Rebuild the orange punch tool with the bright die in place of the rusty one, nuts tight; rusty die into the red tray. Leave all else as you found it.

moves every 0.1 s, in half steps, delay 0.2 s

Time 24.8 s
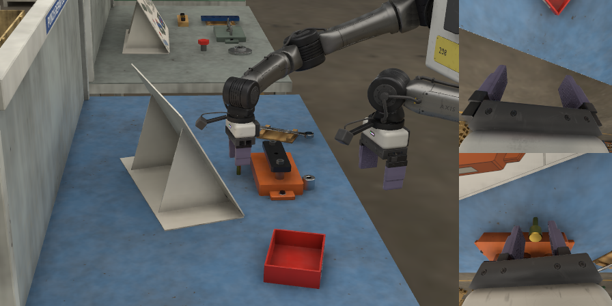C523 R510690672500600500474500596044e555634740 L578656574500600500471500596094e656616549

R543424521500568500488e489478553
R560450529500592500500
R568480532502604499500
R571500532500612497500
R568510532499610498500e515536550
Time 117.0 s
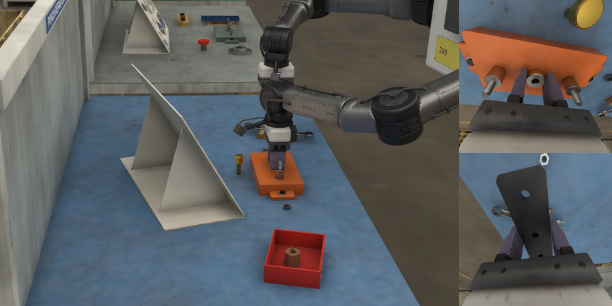C523 R535673733500600500400500491050e567613806 L533692667500600500492500600032e593637612

hold
hold
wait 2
L498484501
L498464501
L497440500
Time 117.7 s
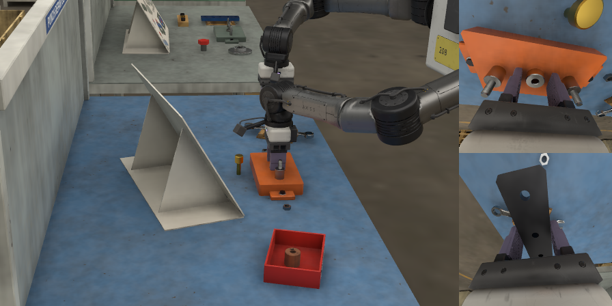C523 R535673733500600500400500491050e567613806 L533692667500600500492500600047e593637612

L499428493
L506426472
L514438447e511466444
L520462424
R498494494 L526484409
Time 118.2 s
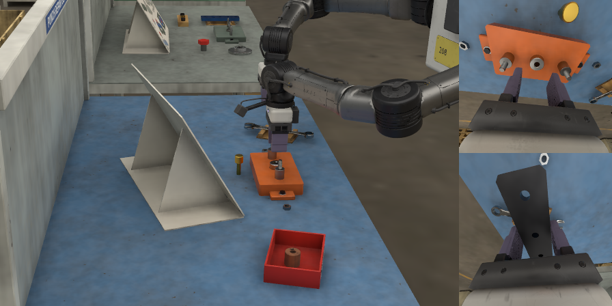C523 R535673733500600500400500491050e567613806 L534675664500600500492500600047e593629604

R498494473 L528496402
R497492446 L527496400
R495490421e461500436 L525494402
R495490409e457496426 L527494400
R497490404 L527494400
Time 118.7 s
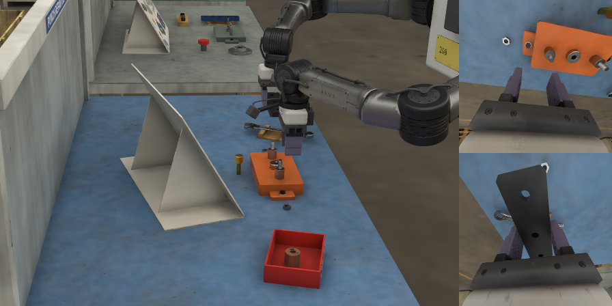C523 R535673727500600500400500492050e564613802 L541672642500600500492500600047e602628588

R497490404 L527496400e554484437
R497488404 L527496403
R495488406 L527494403
R497488404 L527494403
R497490404 L523496408
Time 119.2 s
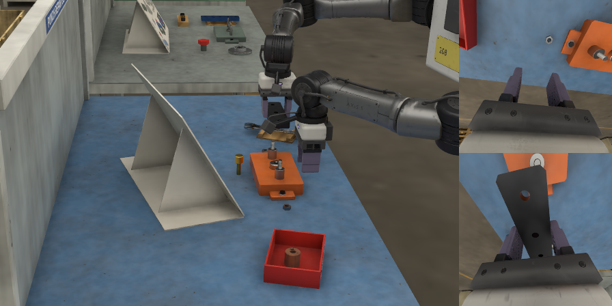C523 R534671700500600500400500492050e553614776 L549670613500600500492500600047e619625568

R497490404e486498408 L518496428
R495492406e491496407 L512498451
R495506416e497508414 L507498476
R497524430e502516426
R498536460e504520458
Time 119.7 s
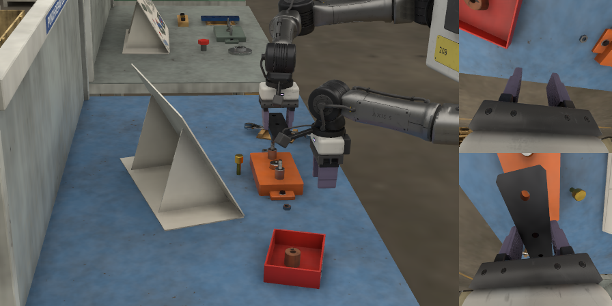C523 R534670677500600500400500491050e550615756 L554669595500600500492500600047e628623561

R498538488e503520482
R498530504e503516500
R498518504e502512499
Re500504500
R499498498
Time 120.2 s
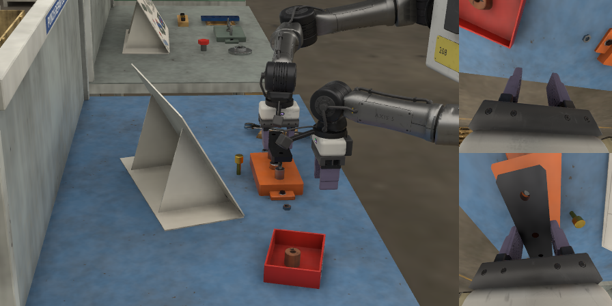C523 R533680667500600500400500492050e551621746 L554669594500600500492500600047e629623561

hold
hold
R500504500
R500516500
R500520500
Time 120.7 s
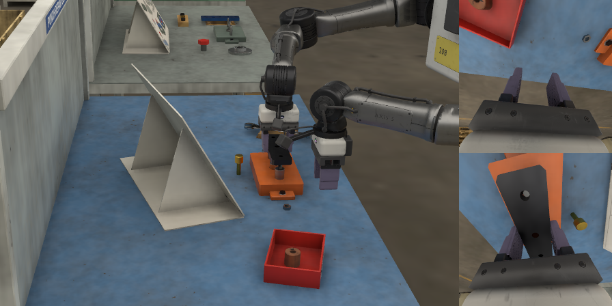C523 R533681667500600500400500491050e551621746 L554669594500600500492500600047e629623561

R500516500
R500508500
hold
hold
R500502500500500500518
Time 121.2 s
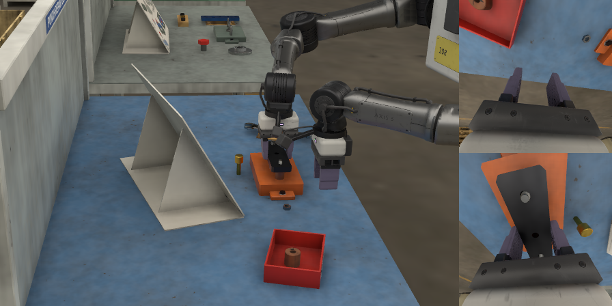C523 R533686667500600500400500491050e551624745 L554669594500600500492500600047e629623561

hold
hold
hold
hold
hold
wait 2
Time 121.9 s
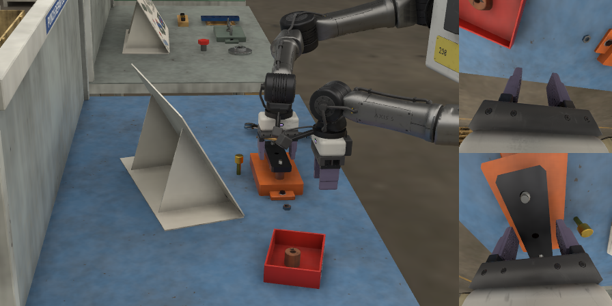C523 R533686667500600500400500491068e552624745 L554669594500600500492500600047e629623561

R500486500
R500460500
R501442486500516500500e494466489
R502440462500542500500e496466464
R507460432500568500468 L499500498
R508492416500586500500
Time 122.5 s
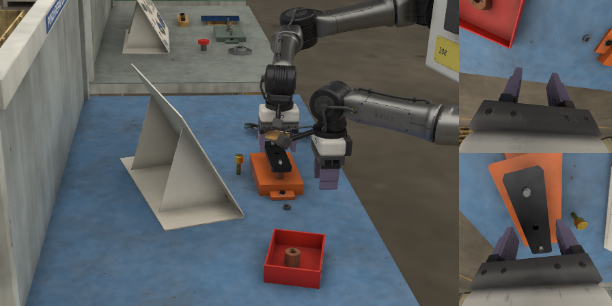C523 R533679667500600500400500496068e551620745 L554669594500600500492500600047e629623561

R510514409500596500500
R509522407500600500500
R511522406498600501500e535514401
R511522406500600503500e544510396
R509534413500590503500e553516397
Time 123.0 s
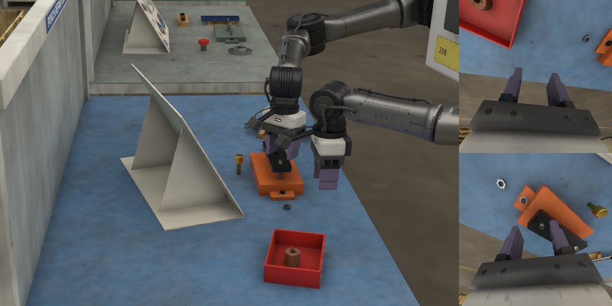C523 R535677645501600500426500567045e555622724 L554669594500600500492500600047e629623561

R508560428500574500500e562530408
R506578454500550500500e558536426
R502580480498524501500
R497562497
R497532503
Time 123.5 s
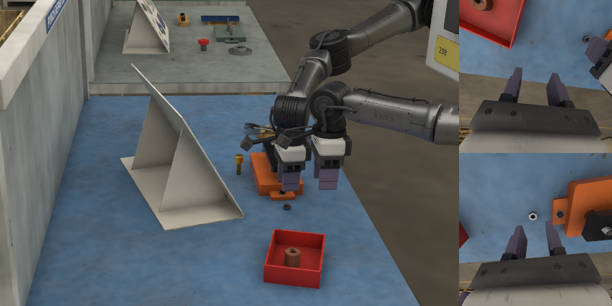C523 R538691625501600501491500600036e571629697 L554669594500600500492500600047e629623561

hold
hold
hold
hold
hold
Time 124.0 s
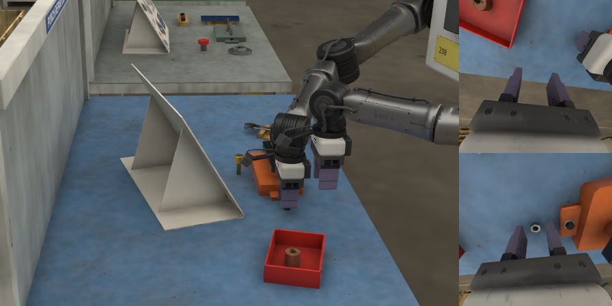C523 R537697625500600500492500600036e573631696 L554669594500600500492500600047e629623561

hold
R500514500
R498524501500502500464
R500520500
hold
R500500500
hold
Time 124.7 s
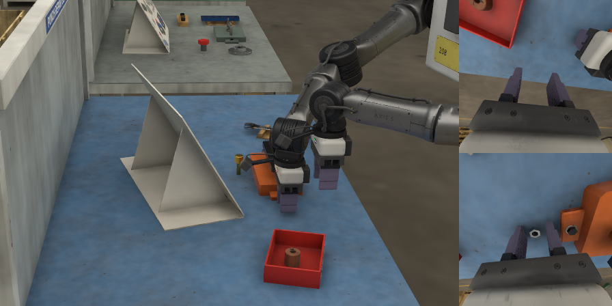C523 R537701625500600500492500600033e575633694 L554669594500600500492500600047e629623561

hold
hold
hold
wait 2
R500474500
R500444500
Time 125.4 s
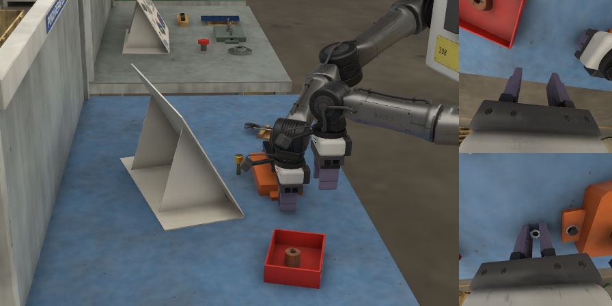C523 R537700625500600500492500600016e574633695 L554669594500600500492500600047e629623561

R497412500
R498400501502494499500
R499410508502464499500e469450528
R498432517500432500500e469458531
R498458525500412500500e471470534
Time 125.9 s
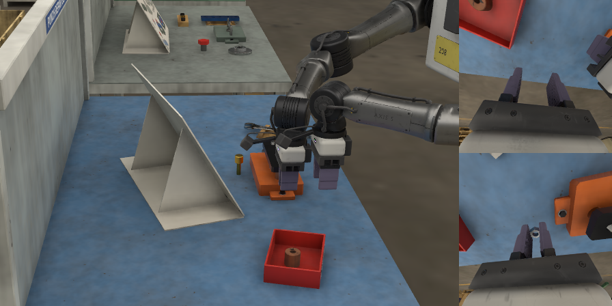C523 R537682625500600500488500599016e566623701 L554669594500600500492500600047e629623561

R499476527502404499500
R498490525502400499500
R498494523502400499500
R498496525500402500500
R498496525500400500500
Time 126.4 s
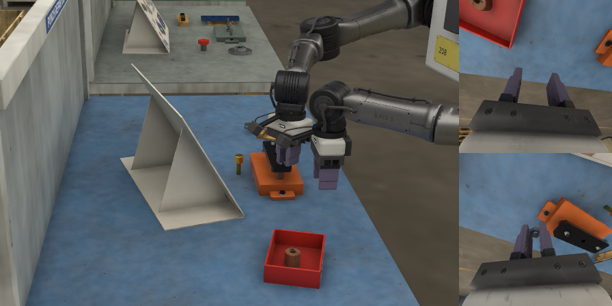C523 R537673631500600500418500557016e560619709 L554669594500600500492500600047e629623561

R496496527500400500500e484490528
R498496525502400499500e487488529
R496496527502402499500e488490526
R498498525502402499500e489492525
R498496525500400500500
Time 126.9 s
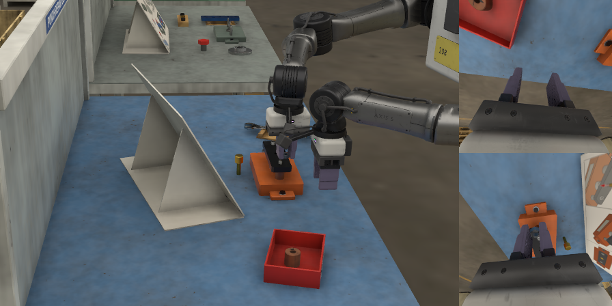C523 R536672637499600500402499479016e557617716 L554669594500600500492500600047e629623561

R498496525500400500500
R498496525500400500500
R498498525502400499500
R498500525502400499500e492490525
R496504524499402498500e492494525
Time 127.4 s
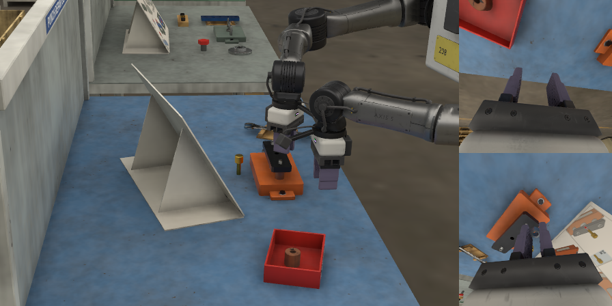C523 R535671645499600500466500406016e554616724 L554669594500600500492500600047e629623561

R496514524499402498500e493500524
R499528524500410500500
R500536516500438500500
R499540508500470500500
R500526503500488500500
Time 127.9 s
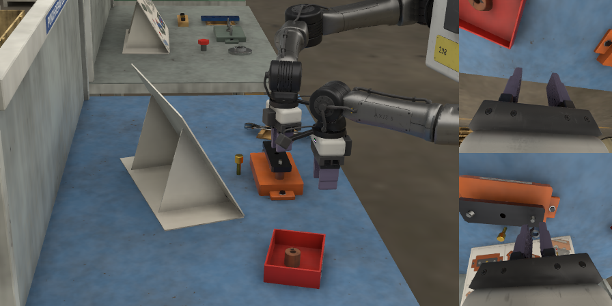C523 R535675651500600500548500412016e553617730 L554669594500600500492500600047e629623561

hold
hold
hold
R499504498
R497508500
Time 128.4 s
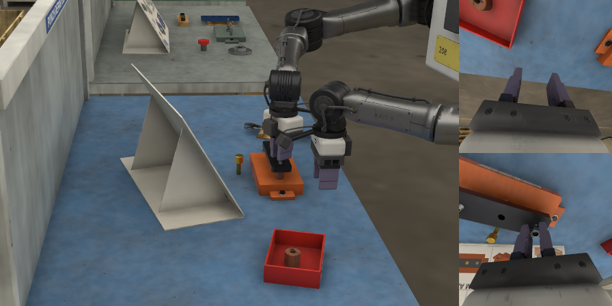C523 R535680652500600500556500417016e553619730 L554669594500600500492500600047e629623561

R500510500
R500510500
hold
hold
R500502500500546500500
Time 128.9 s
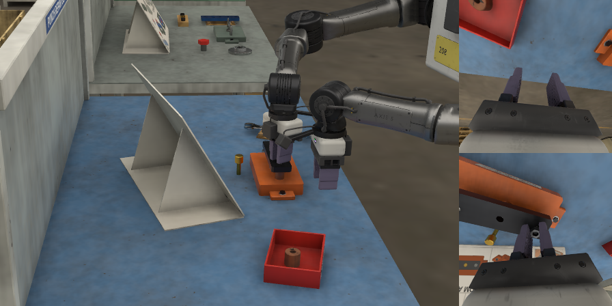C523 R534681652500600500556500417016e553620730 L554669594500600500492500600047e629623561

R500502500500590500500e500504500
R500502500500610500500
R500502500500610500500
R500502500500612500500e502506499
R500502500500610500500
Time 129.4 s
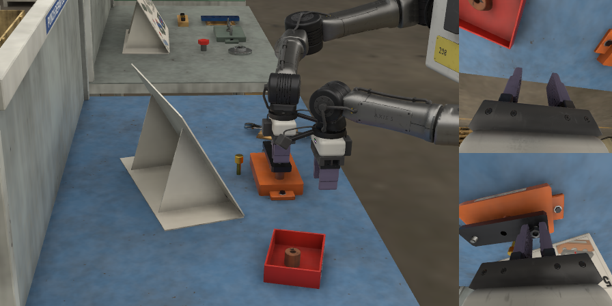C523 R534682652500600500487500401016e553621730 L554669594500600500492500600047e629623561

R500502500500612500500
R500502500500612500500
R500502500500610500500e501508502
R500502500500610500500
R500502500501610502500
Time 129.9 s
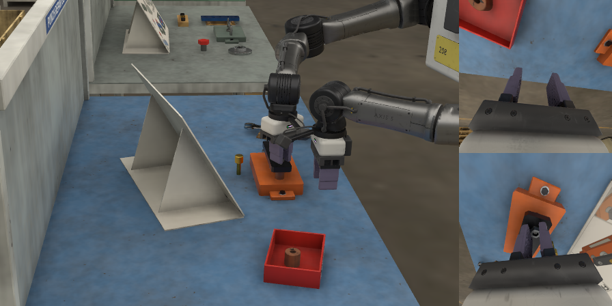C523 R534682652500600500409500459016e554624730 L554669594500600500492500600047e629623561

R500502500501612502500e503508500
R500502500500612500500
R500502500500610500500
R500502500500610500500e502508499
R500502500498610501500
